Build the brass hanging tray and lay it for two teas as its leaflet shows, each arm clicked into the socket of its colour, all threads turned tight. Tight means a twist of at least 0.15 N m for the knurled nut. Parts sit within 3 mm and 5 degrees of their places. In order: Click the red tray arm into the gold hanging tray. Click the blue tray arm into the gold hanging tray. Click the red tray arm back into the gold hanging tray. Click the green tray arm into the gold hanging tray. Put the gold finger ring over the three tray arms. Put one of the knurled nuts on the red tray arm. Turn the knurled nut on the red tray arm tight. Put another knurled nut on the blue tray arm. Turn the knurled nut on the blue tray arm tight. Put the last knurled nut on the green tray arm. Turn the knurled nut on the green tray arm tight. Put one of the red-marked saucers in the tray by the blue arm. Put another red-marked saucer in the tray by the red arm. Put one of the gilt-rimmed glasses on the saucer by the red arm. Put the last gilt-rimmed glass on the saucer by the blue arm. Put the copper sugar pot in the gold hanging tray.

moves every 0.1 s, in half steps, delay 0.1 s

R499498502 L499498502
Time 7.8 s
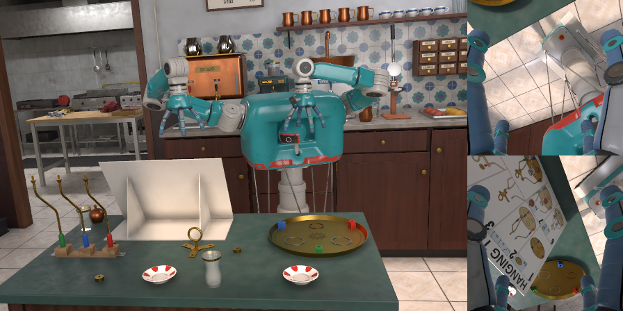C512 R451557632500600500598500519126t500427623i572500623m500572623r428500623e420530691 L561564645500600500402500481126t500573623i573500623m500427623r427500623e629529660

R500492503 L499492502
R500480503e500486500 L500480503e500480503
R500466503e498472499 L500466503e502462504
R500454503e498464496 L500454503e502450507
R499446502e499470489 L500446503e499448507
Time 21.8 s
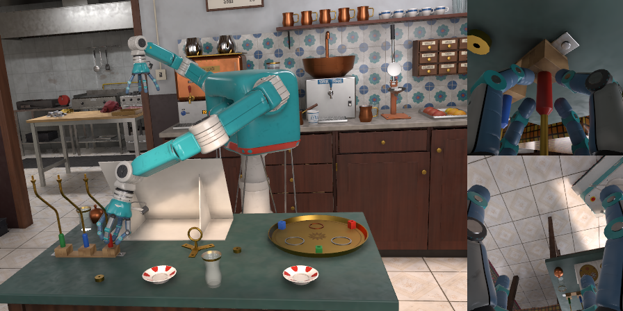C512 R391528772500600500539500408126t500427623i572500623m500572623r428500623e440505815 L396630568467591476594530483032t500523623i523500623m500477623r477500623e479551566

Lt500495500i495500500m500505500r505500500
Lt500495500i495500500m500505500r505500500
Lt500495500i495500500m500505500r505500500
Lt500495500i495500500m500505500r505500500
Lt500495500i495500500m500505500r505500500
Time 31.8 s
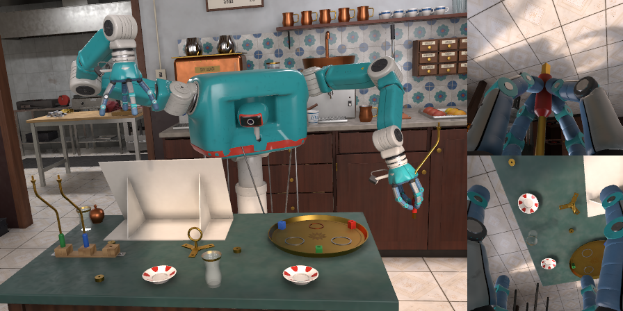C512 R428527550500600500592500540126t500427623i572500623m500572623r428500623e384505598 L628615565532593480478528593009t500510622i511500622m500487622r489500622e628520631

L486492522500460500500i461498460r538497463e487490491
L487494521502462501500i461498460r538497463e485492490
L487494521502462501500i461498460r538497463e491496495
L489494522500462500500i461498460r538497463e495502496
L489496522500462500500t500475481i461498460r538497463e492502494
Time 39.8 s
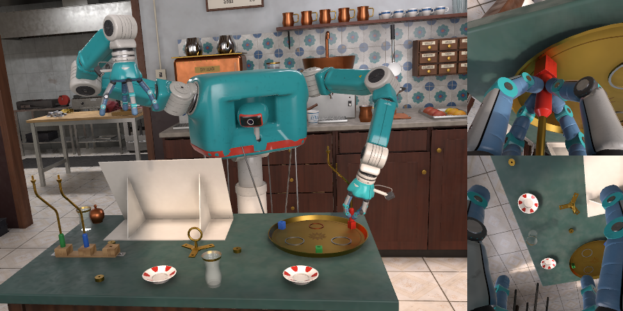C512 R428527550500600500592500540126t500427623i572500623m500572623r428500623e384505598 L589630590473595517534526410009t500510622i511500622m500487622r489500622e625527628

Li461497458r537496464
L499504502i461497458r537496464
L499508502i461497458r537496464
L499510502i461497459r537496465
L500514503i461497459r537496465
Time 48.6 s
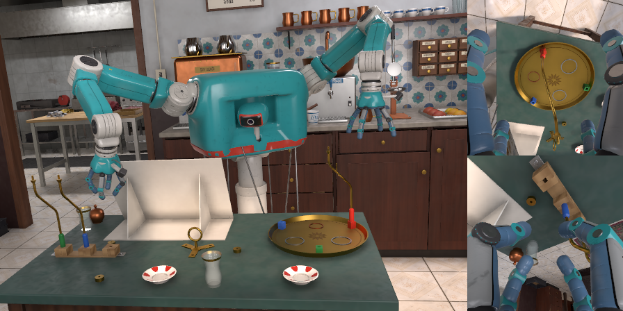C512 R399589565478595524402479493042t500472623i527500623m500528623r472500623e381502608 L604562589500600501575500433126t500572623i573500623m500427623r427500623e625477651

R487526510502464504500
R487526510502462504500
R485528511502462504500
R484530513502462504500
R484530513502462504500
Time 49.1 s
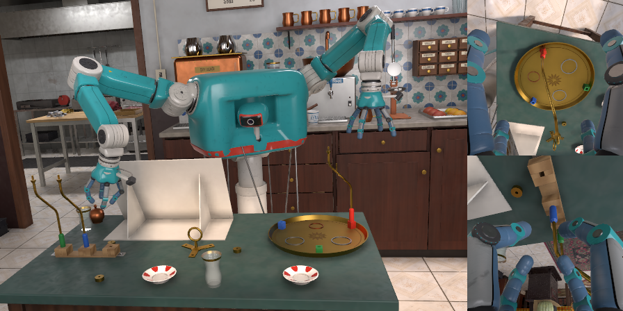C512 R395597567468593516412476459042t500472623i527500623m500528623r472500623e381503607 L604562589500600501575500433126t500572623i573500623m500427623r427500623e625477651

R484530513502464504500
R482532511502464504500
R480536512502462504500
R477538515502464504500
R476536516500470503500
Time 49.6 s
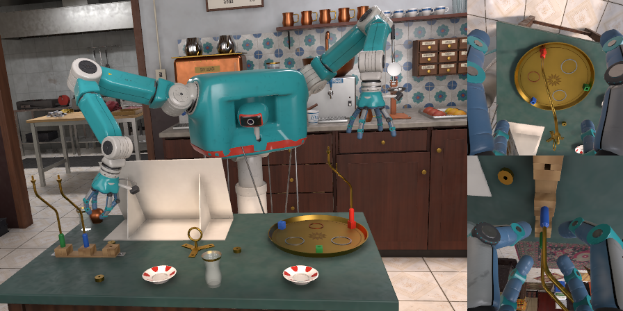C512 R390607569460592505432474431042t500472623i527500623m500528623r472500623e380505607 L604562589500600501575500433126t500572623i573500623m500427623r427500623e625477651

R476534513499480502500
R477532509499490502500
R479526506
R489512504
R496502502
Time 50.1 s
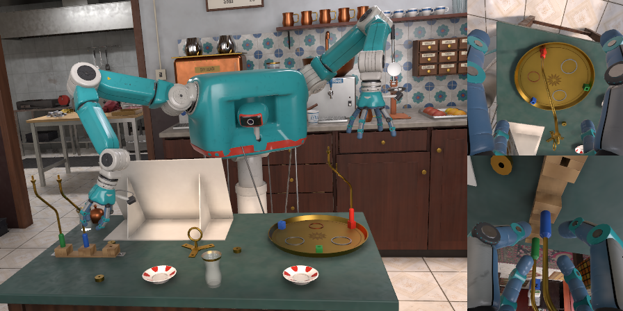C512 R384616572459591498444473421042t500472623i527500623m500528623r472500623e379508606 L604562589500600501575500433126t500572623i573500623m500427623r427500623e625477651

hold
hold
R490510499
R483526499500498500500
R479534500
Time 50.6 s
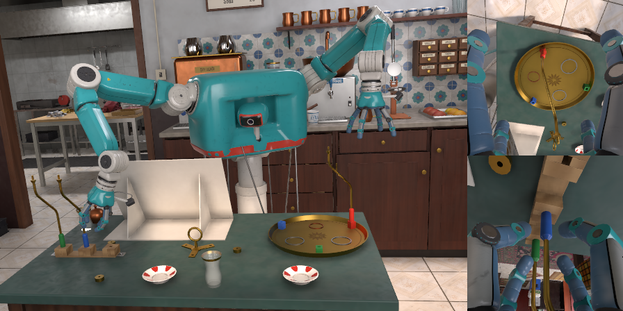C512 R383618572459591498444473422042t500472623i527500623m500528623r472500623e379509606 L604562589500600501575500433126t500572623i573500623m500427623r427500623e625477651

R480536499
R480534499
R484528500t500504500i495500500m500496500r504500500
R490520499t500505500m500495500r505500500
R494512500t500505500i494500500m500495500r505500500
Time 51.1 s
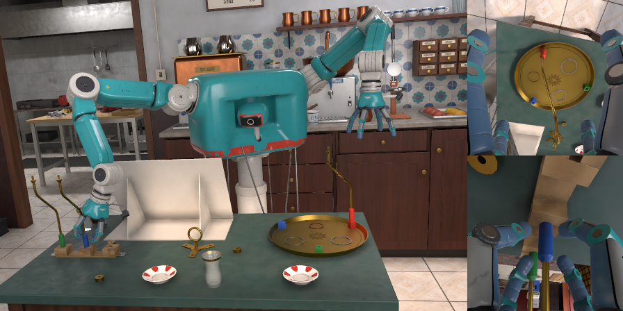C512 R378627571459591498445473421041t500473623i527500623m500527623r473500623e378516604 L604562589500600501575500433126t500572623i573500623m500427623r427500623e625477651

Rt500505500i494500500m500495500r505500500
Rt500505500i494500500m500495500r505500500
R499498502t500505500i494500500m500495500r505500500
Rt500505500i494500500m500494500r506500500
Rt500505500i494500500m500494500r506500500
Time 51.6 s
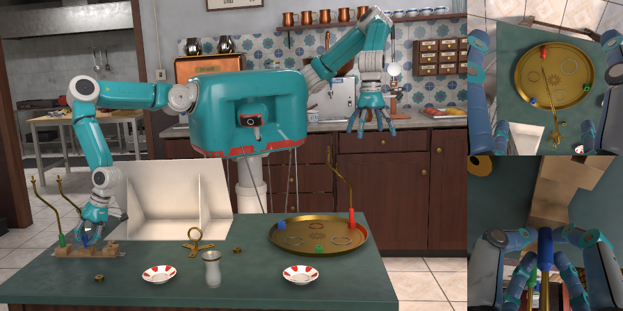C512 R377629571459591498445473421025t500481623i518500624m500520623r480500623e378518603 L604562589500600501575500433126t500572623i573500623m500427623r427500623e625477651

Rt500505500i494500500m500494500r506500500
Rt500505500i499500499m500494499r506500499
Rm500494500
Rt500507496i487500493m500489494r511500494
R499498502498500499500t500518488i470500481m500473481r527500482
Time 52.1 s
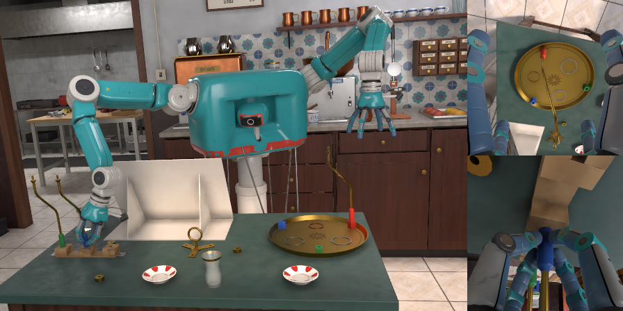C512 R377629571459591498445473421014t500487624i515500624m500514624r486500624e378518603 L604562589500600501575500433126t500572623i573500623m500427623r427500623e625477651

R500498500498500496500t500524483i465500473m500466472r533500474
R499496502500500494500t500522484i467500475m500468474
R497496500501500496500m500468474
R499494502
R500488500
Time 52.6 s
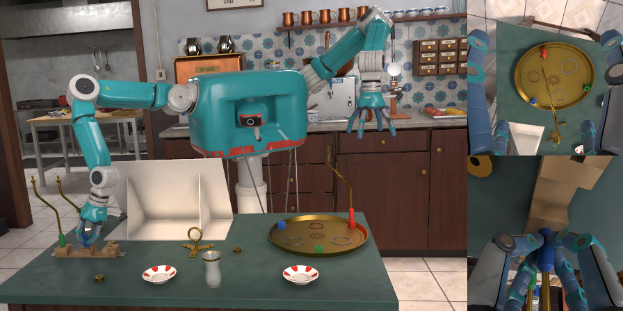C512 R377629571462592497444475421010t500489622i512500622m500512623r488500623e378517604 L604562589500600501575500433126t500572623i573500623m500427623r427500623e625477651

R500482500t500523483i466500472m500466471r533500472
R500466500t500525480i463500467m500463466r536500467
R500454503t500528478i460500463m500461461r539500463
R500452503t500525481i463500468m500464466r536500468
R500456500t500524482i464500469m500464468r535500470
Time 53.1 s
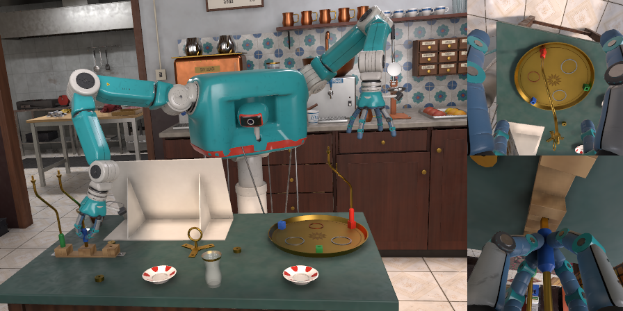C512 R377624571462592498444475421010t500489622i511500622m500512623r488500622e379512605 L604562589500600501575500433126t500572623i573500623m500427623r427500623e625477651

R500470500t500521485i468500475m500468474r530500476
Rt500523483i465500471m500465469r534500472
Rt500526480i462500466m500462464r537500467
Rt500528476i460500460m500460458r539500461
hold
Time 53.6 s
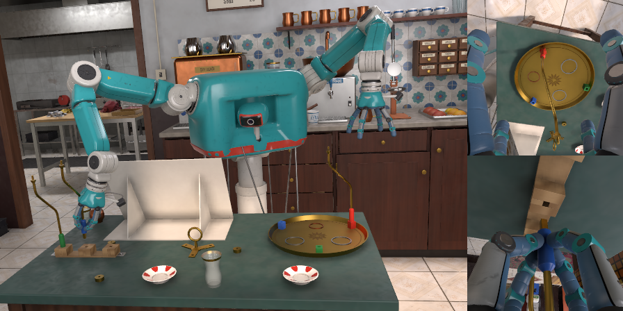C512 R377618571462592498444475421010t500489622i511500622m500512623r488500622e379507607 L604562589500600501575500433126t500572623i573500623m500427623r427500623e625477651

hold
R524488497t500528477r539500462
R551482493
R581482485498496499500
R599488477498490499500
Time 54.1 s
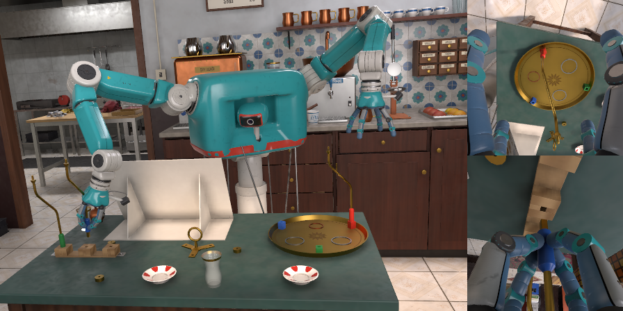C512 R382616570462592498444475421009t500489621i511500622m500512623r489500622e379507607 L604562589500600501575500433126t500572623i573500623m500427623r427500623e625477651

R610492470498486499500
R610494470498482499500e509554458
R611494471498480499500
R610492473498478499500
R609492474498478496500
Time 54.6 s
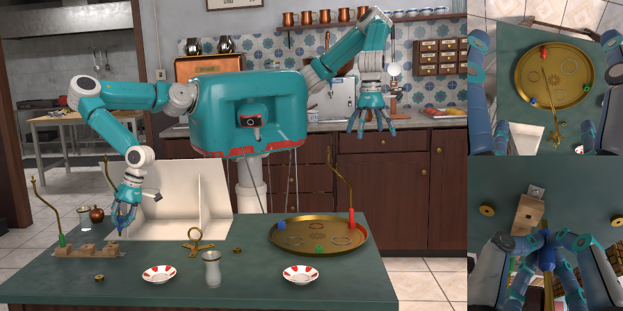C512 R410614563463593491455474414009t500489621i511500622m500512623r489500622e381519597 L604562589500600501575500433126t500572623i573500623m500427623r427500623e625477651

R609490474498476496500
R609488477497474497500
R609486480497474497500
R608484484500474497500
R608482490500474497500
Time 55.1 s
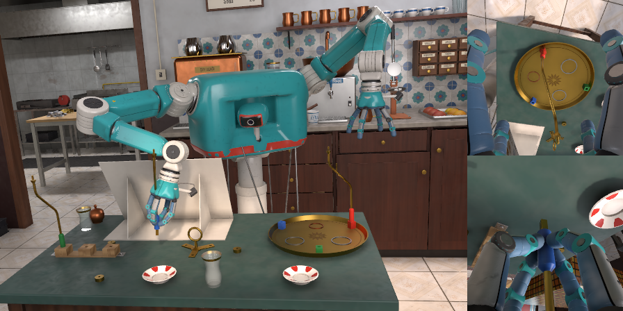C512 R440612557469593482475474407009t500489621i511500622m500512623r489500622e391535583 L604562589500600501575500433126t500572623i573500623m500427623r427500623e625477651

R609482496498472496500
R609482501498472496500
R608484508498474496500
R609486514498474496500
R608490524500474497500
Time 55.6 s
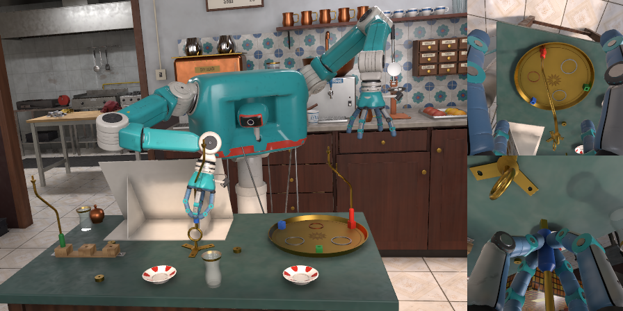C512 R469608556477594474498473404009t500489621i511500622m500512623r489500622e410546570 L604562589500600501575500433126t500572623i573500623m500427623r427500623e625477651

R606494533500474497500
R605498540500474497500e596520474
R604500544500476497500i460500461m501460457e603500475
R600502549498478496500e604500483
R599504553498480496500e604498489
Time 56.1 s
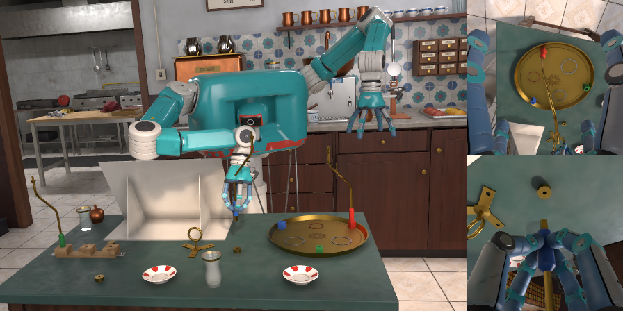C512 R498607564486594470521473406009t500489621i511500622m500512623r489500622e436551562 L604562589500600501575500433126t500572623i573500623m500427623r427500623e625477651

R597508559500480497500e606498496
R594508559501482498500
R579506555501488498500
R563504546500494497500e575500514
R545502536e558488510
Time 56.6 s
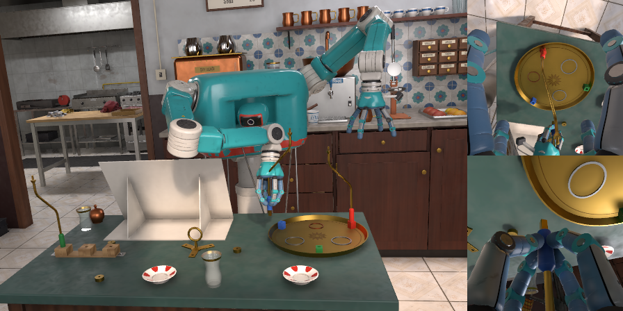C512 R523610579492594468535472411009t500489621i511500622m500512622r489500622e463552563 L604562589500600501575500433126t500572623i573500623m500427623r427500623e625477651

R530500526e540490508
R514498515e520494504
R503498505e504500501
hold
hold
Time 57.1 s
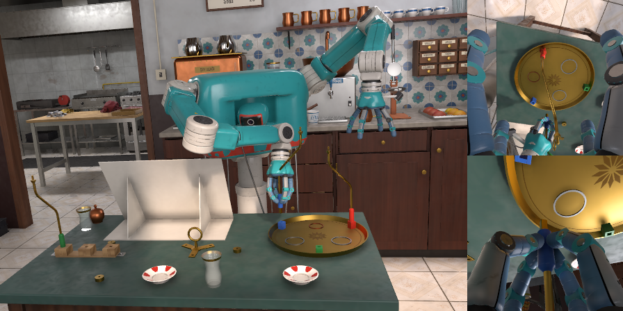C512 R530611585493594467536472411009t500489621i511500622m500512622r489500622e473550564 L604562589500600501575500433126t500572623i573500623m500427623r427500623e625477651

hold
R500498503500498500500e510472495
Rm501460456r538500463e519440490
Re528422492
Re527426496
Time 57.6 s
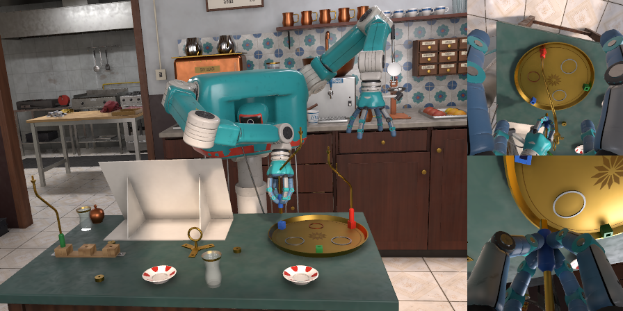C512 R530611585494594467537472411009t500489621i511500622m500512622r489500622e475544564 L604562589500600501575500433126t500572623i573500623m500427623r427500623e625477651

Re531426503
R500496503e535426509
Re534428513 Le498500499
Re530440515 Le498500499
hold
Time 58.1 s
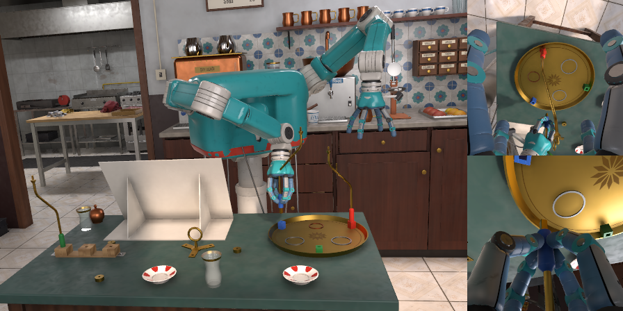C512 R530611585493594467537472411009t500489621i511500622m500512622r489500622e483524565 L604562589500600501575500433126t500572623i573500623m500427623r427500623e625477651

R499496502
hold
hold
Rt501528478m501460456
R502492507m501460456
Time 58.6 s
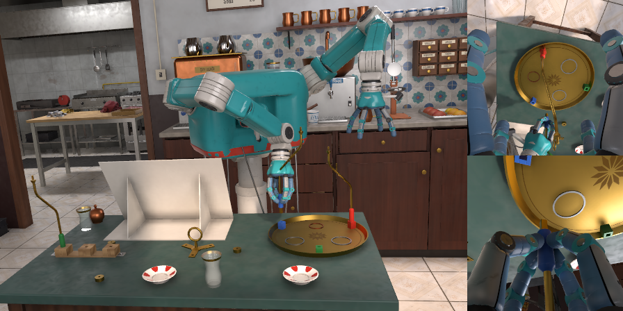C512 R530611585493594467536472411009t500489621i511500622m500512622r489500622e485521566 L604562589500600501575500433126t500572623i573500623m500427623r427500623e625477651

R507482519m501460456
R512486539t501528478m501460456
R511512562t501528478m501460456
R507538569t501528478m501460456
R503550552t501528478m501460456
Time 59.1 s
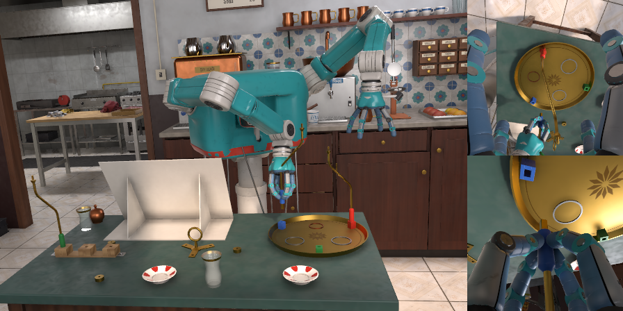C512 R532610592493594467537472411009t500489622i511500622m500512622r489500622e490521569 L604562589500600501575500433126t500572623i573500623m500427623r427500623e625477651

R502548531t501528478i460501462m501460456
R500538516t501528478m501460456r538501464
R498526509t501528478m501460456r538501464
Rt501528477m501460455
Rt501528477m501460455
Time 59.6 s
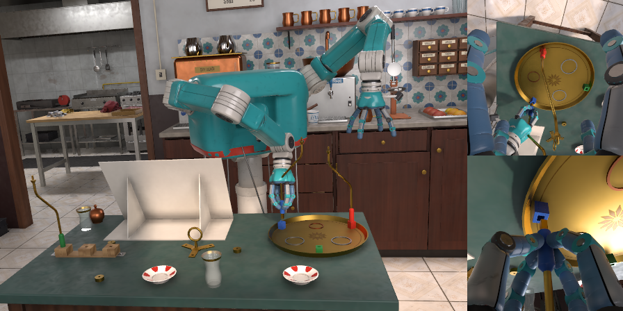C512 R533622600493594467537472411009t500489622i511500622m500512622r489500622e496531573 L604562589500600501575500433126t500572623i573500623m500427623r427500623e625477651

R499496502m501460455
Rt501528478m502460456r538501464
R497498500501496498500t501528478m502460455r538501464
R493500496506488500500t501528478m502460455r538501464
R491500495507484501500t501528478i460501462m502460455r538501464
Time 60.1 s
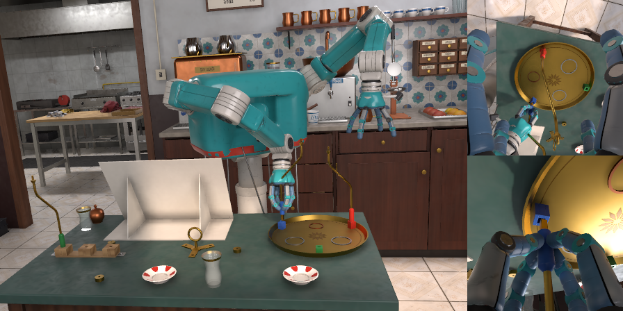C512 R532623600494595468538473412009t500489622i511500622m500512622r489500622e496531572 L604562589500600501575500433126t500572623i573500623m500427623r427500623e625477651

R495498496503488500500t501528478i460501462m502460455r538501464
R498498499500496500500t501528478i460501462m502460455r538501464
Rt501528478m502460455r538501464
Rt501528478m502460455r538501464
Rt501528478m502460455r538501464
R500500503500498500500t501528478m502460455r538501464
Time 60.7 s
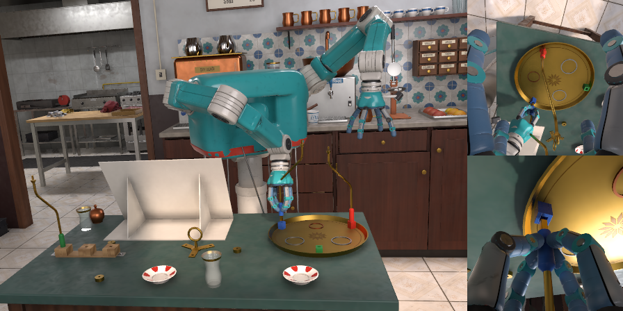C512 R531623599496595470544475414009t500489622i511500622m500512622r489500622e494531571 L604562589500600501575500433126t500572623i573500623m500427623r427500623e625477651

R500504503t501528477m502460454r538501464
R500506503498498499500t501528477m502460454r538501464
R499506502t501528477m502460454r538501464
R499506502t501528478m502460455
R499506502t501528478m502460455
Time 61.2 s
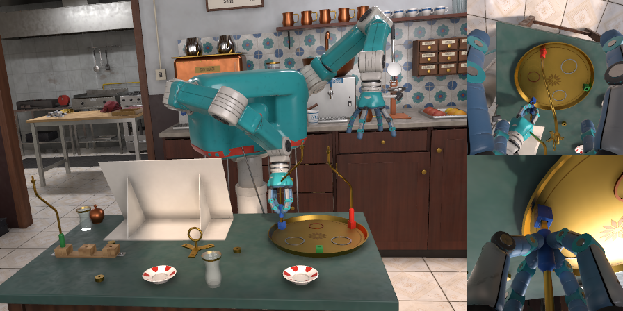C512 R531625599497595470545474415009t500489622i511500622m500512622r489500622e494532571 L604562589500600501575500433126t500572623i573500623m500427623r427500623e625477651

R499508502t501528477m502460454r538501464
R499508502t501528477m502460454
R499506502t501528477i460501461m502460454
R500506503t501528477m502460454
R500508503t501528477m502460454
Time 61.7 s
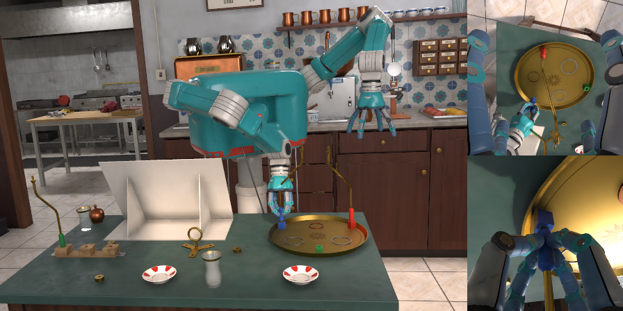C512 R531627599497595470545474415009t500489622i511500622m500512622r489500622e494534572 L604562589500600501575500433126t500572623i573500623m500427623r427500623e625477651

R499506502t501528477m502460454
Rt501528477m502460454
Rt501528478m502460455r538501465
Rt501528478m502460454r538501465
Rt501528478m502460454r538501465
R499500502t501528478m502460454r538501465
R499502502500502500500t501528478m502460454r538501465
R499504502t501528478m502460454r538501465
R499506502t501528478m502460454r538501465
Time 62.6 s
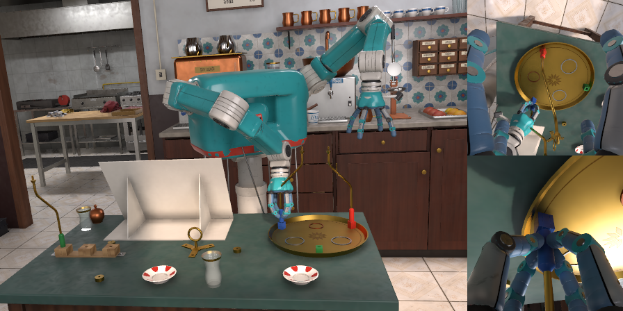C512 R531629599497595470545474414009t500489622i511500622m500512622r489500622e494535572 L604562589500600501575500433126t500572623i573500623m500427623r427500623e625477651

R499510502t501528478m502460454r538501465
R499512502t501528477m502460454r538501465
R499516502t501528477m502460454r538501465
R499516502i460500459m500461460r539500461
R499516502
hold
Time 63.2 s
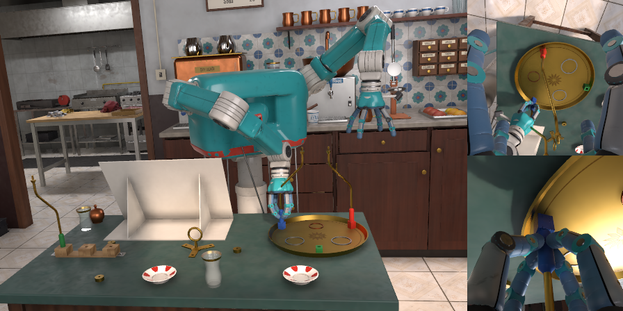C512 R532629599496595469545474414009t500489621i511500622m500512622r489500622e494536572 L604562589500600501575500433126t500572623i573500623m500427623r427500623e625477651

R499514502
R499506502
R499498502
R499494502
R500492503 L499496502
R500490503
hold
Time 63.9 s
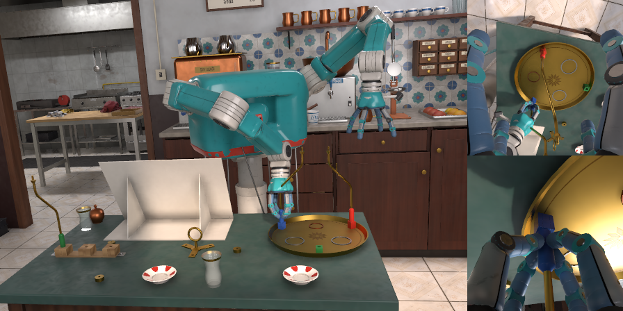C512 R531629599496595470545475414009t500489621i511500622m500512622r489500622e494535572 L604562589500600501575501433126t500572623i573500623m500427623r427500623e625477651

R499492502
hold
hold
R500496503 L494520500500502503500t500497500i497500500m500503500r502500500
R500500503 L490546499500506506500t500489500i489500500m500511500r511500500
R499502502 L487570494499512510500t500488500i488500500m500512500r512500500
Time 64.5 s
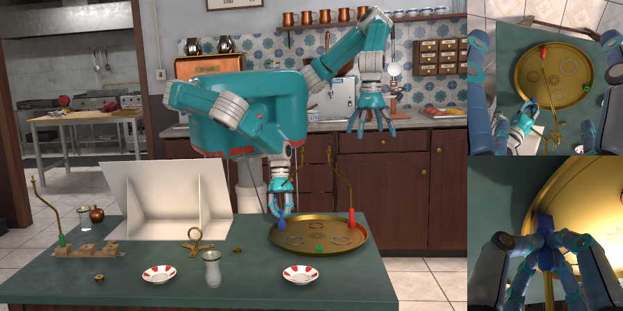C512 R532629599496595470545475414009t500489621i511500622m500512622r489500622e494535572 L604563589499600501574501433126t500572623i572500623m500428623r428500623e625477651

R499500502 L484584491500516516500t500490500i489500500m500511500r511500500
L483590489500518521500t500493500i489500500m500511500r510500500
L485588490500522521500t500495500i489500500m500511500r510500500
L487586494500522521500t500495500i489500500m500511500r510500500
L488586498502522523500t500495500i489500500m500511500r510500500
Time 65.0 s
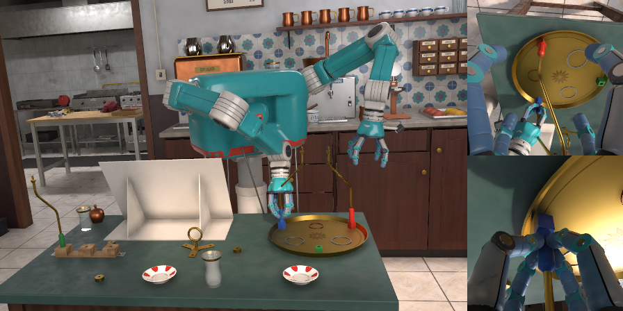C512 R532629599496595470545474414009t500489621i511500622m500512622r489500622e494535572 L599586586485599503562512422097t500557624i554500623m500446623r445500624e630493642

L489586501502522523500t500493500i489500500m500512500r511500500
L488586505503520521500t500492500i488500500m500512500r511500500
L485576508504516517500t500491500i488500500m500512500r511500500
L484564510502512513500t500492500i488500500m500512500r512500500
L487546510500508506500t500491500i494500500m500505500r512500500
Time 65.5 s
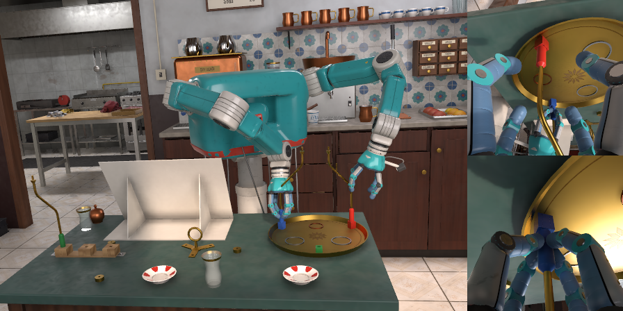C512 R532629599496595470545474414009t500489621i511500622m500512622r489500622e494535572 L596609587467594511543525413071t500546624i538500624m500462623r460500624e634516637

L489530509500504503500t500488500i494500500m500506500r506500500
L493512505t500488500i496500500m500504500r505500500
L496502502t500496499i492500498m500508498r508500498
Lt500486495i477500491m500523491r524500491
Lt500495498i495500498m500505498r506500498
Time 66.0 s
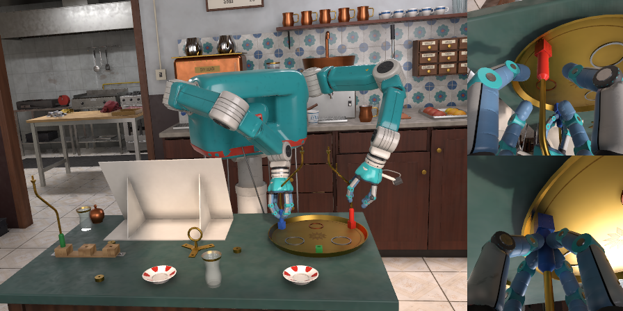C512 R532629599496595470545474414009t500489621i511500622m500512622r489500622e494535572 L593617588464593513539527412046t500532623i528500623m500472623r472500624e633522635

L500500503t500487496i486500494m500514494r514500494
L498512506t500503502i512500504m500488504r488500504e495502496
L494526508500502497500
L491534508t500506503
L491536508
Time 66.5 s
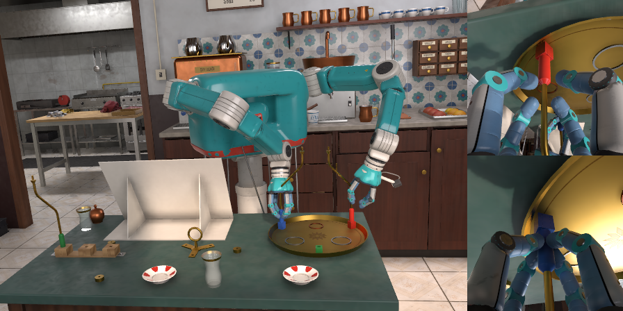C512 R532629599496595470545474414009t500489621i511500622m500512622r489500622e494535572 L593620589465593513538527411034t500525622i522500621m500478621r478500622e632523634

L492532506m500498501
L490526505t500496500i497500500m500503500r504500500
L490518505t500495500i496500500m500504500
L495510503t500495500i496500500m500505500r505500500
L497504503t500495500i496500500m500504500r505500500
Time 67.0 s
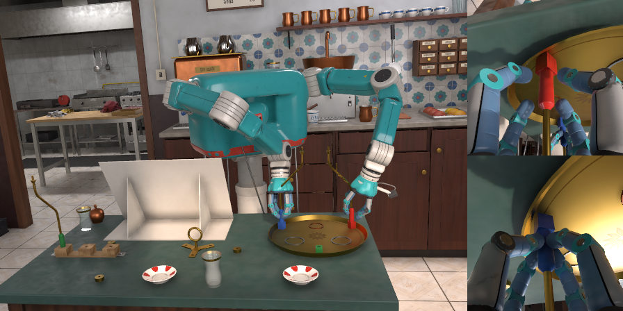C512 R532629599496595470545474414009t500489621i511500622m500512622r489500622e494535572 L590628590466593513538526411037t500525623i526500623m500474623r475500623e630528633

Lt500495500i496500500m500504500r505500500
L497500503t500495500i496500500m500505500r505500500
Lt500495500i496500500r505500500
Lt500495500i496500500m500505500r505500500
Lt500495500i496500500m500505500r505500500
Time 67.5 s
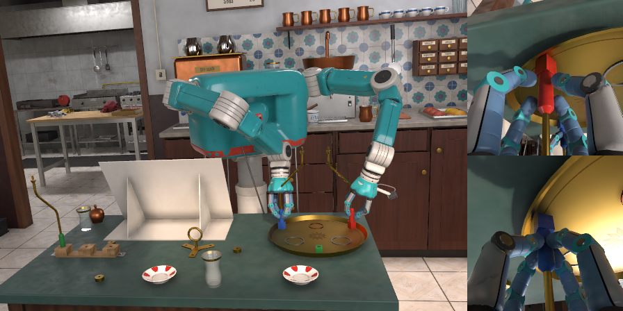C512 R532629599496595470545474414009t500489621i511500622m500512622r489500622e494535572 L590629590465593513538527411023t500517623i520500623m500480623r482500623e630529632

Lt500495500i496500500m500505500r501500500
Lt500495500i495500500m500505500r500500499
Lt500495500i495500500m500500499
Lt500500499i495500500m500500499
Lt500501499i495500500
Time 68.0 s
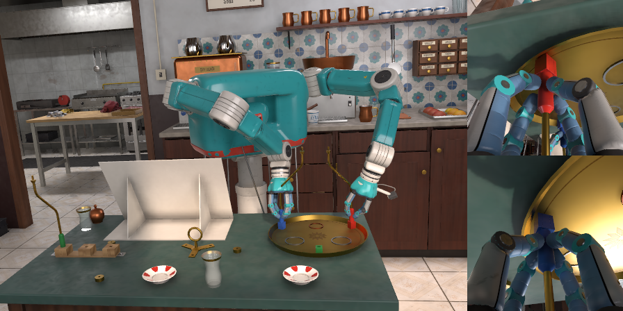C512 R532629599496595470545474414009t500489621i511500622m500512622r489500622e494535572 L590629590465593513538527411013t500511624i514500623m500484624r483500623e630529633

Li495500500
Li495500500
Lt500499500i498500499m500502499r502500499
Lt500487492i481500487m500519489r520500489
Lt500476483i467500470m500534474r535500474
Lt500471475i461500457m500540462r541500461
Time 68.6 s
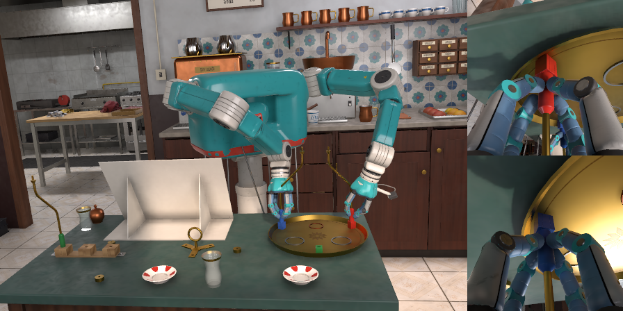C512 R532629599496595470545474414009t500489621i511500622m500512622r489500622e494535572 L590629590465593513538527412012t500510622i509500623m500485622r483500623e630529632

Lt500473477i463500460m500539463r541500461
Lt500474478i463500461m500538464
L496496502498502499500t500475479
L496496502498504499500
hold
L496496502497504500500
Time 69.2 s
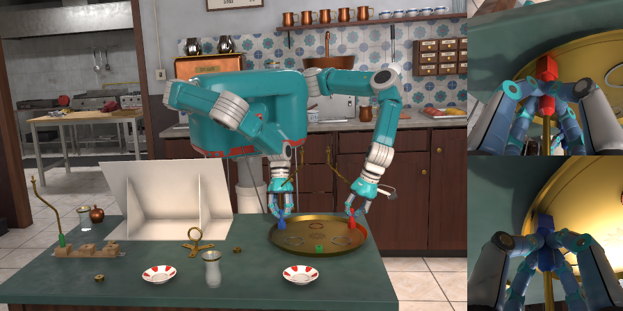C512 R532629599496595470545474414009t500489621i511500622m500512622r489500622e494535572 L590629591466593514537527411007t500507620i507500621m500487621r484500622e630529632

L496496502497506500500
L496496502498506499500
L496496502498506499500
L496496502497506500500
hold
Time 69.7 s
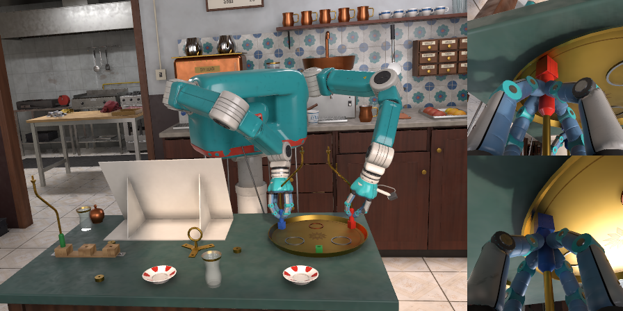C512 R532629599496595470545474414009t500489621i511500622m500512622r489500622e494535572 L590629591466593515534527410007t500507620i507500621m500487621r484500622e630530632

Lt500475480i464500462r541500460
L496496502498502499500
hold
hold
L496494502497504500500
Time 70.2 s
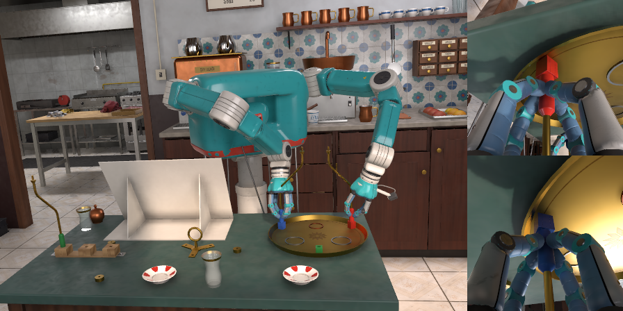C512 R532629599496595470545474414009t500489621i511500622m500512622r489500622e494535572 L590629590467593516533527410007t500507620i507500621m500487621r484500622e629530632

L496494502497508500500
L496492502498508499500
L494492500498508499500
L496492499497510500500
L496492499497510500500t500476480i464499463m499538463r541499459
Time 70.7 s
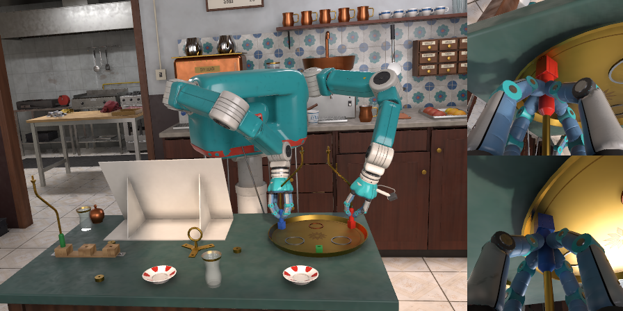C512 R531629599496595470545475414009t500489621i511500622m500512622r489500622e494535572 L590629591467593517529527408007t500507620i507500621m500487621r484500622e629530631

L494492500497510500500
L494492500497510500500t499476481i465499463m499538463r541499460
L494492500498510499500
L494492500498508499500i465499464m499538463r541499460
L494492500497508500500t499477481i465499464m499538462r541499460
